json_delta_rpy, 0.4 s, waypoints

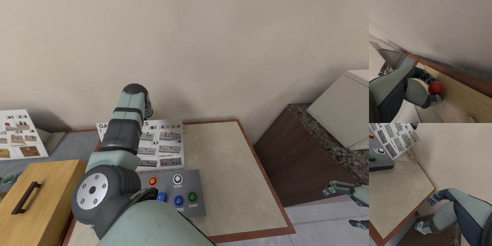R 392 -257 1133, 0 0 -100, 65 76 0, 53, tips 13 6 105, 20 72 105, 5 72 105, -8 34 55. L 347 634 831, 0 0 -100, 39 -92 0, 29, tips 13 -16 104, 20 -57 105, 5 -57 105, -8 -34 55. Base. Head 36 49. Camera 117 46 1519, 53 38 -76, 59 -81 0

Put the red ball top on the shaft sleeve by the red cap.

{"right": {"position": {"x": 0.0, "y": -0.1, "z": 0.0}, "thumb": {"thumb_x": -0.1, "thumb_y": 0.1, "thumb_z": 0.0}, "index": {"index_x": 0.0, "index_y": 0.2, "index_z": 0.0}, "middle": {"middle_x": 0.0, "middle_y": 0.2, "middle_z": 0.0}, "ring": {"ring_x": 0.0, "ring_y": 0.0, "ring_z": -0.3}}, "left": {"position": {"x": 0.3, "y": -1.5, "z": 0.7}, "grip": 0.16, "thumb": {"thumb_x": 1.1, "thumb_y": -14.1, "thumb_z": -2.9}, "index": {"index_x": -1.0, "index_y": 7.0, "index_z": -1.6}, "middle": {"middle_x": -0.5, "middle_y": 7.6, "middle_z": -2.0}, "ring": {"ring_x": 0.0, "ring_y": 0.0, "ring_z": -3.5}}, "base": {"forward": -0.1, "left": -0.1, "turn_left": 0.0}}
